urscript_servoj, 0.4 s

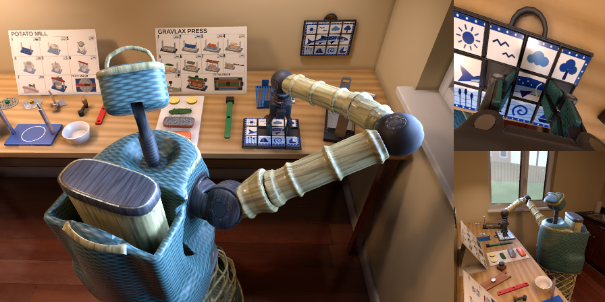R joints 144 56 46 129 -65 -77 41, 548 -252 32, 0 0 -100, 31 -95 0, 62. Torso joints 428. Base. Camera -516 -501 997, 64 29 -71, 38 -92 -4
servoj([2.5195, 0.9699, 0.8011, 2.2429, -1.1401, -1.3433, 0.7070])
rq_move(113)
set_torso([0.428])
set_base([0.000, 0.000, 0.0000])

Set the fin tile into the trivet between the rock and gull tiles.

servoj([2.5072, 0.9560, 0.8620, 2.1785, -1.0996, -1.3990, 0.4959])
set_torso([0.429])
